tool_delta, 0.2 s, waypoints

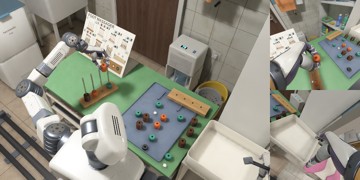R 484 914 371, 0 100 0, 48 0 88, 96, tips 15 -12 123, 21 106 124, 4 106 125, -13 107 122, -28 104 102. L -168 923 959, 32 87 -38, -77 0 -64, 27, tips 16 -24 124, 24 -65 125, 6 -67 126, -10 -43 56, -22 -42 51. Base. Camera 1186, 0 76 65, 100 0 0

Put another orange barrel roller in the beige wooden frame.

R500500500 L461512487500500500485t501484496i499507498m500509497r500500500l501501501 B500500500
